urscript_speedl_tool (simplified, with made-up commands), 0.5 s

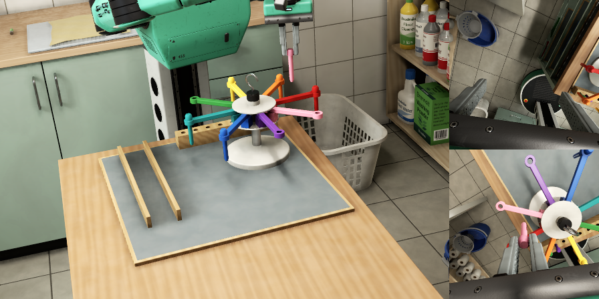R 100 626 1692, 0 100 1, -100 0 5, 16. L 373 556 1897, 0 100 0, -90 0 -44, 110. Base. Camera 1794, -4 46 89, 100 9 0

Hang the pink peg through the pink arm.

right: speedl(in_tool([0.074, -0.100, 0.105, 0.00, 0.00, 0.00]), a=5)
right: rq_move(255)
left: speedl(in_tool([0.000, 0.000, 0.000, 0.00, 0.00, 0.00]), a=5)
left: rq_move(0)
set_base([0.000, 0.000, 0.000])
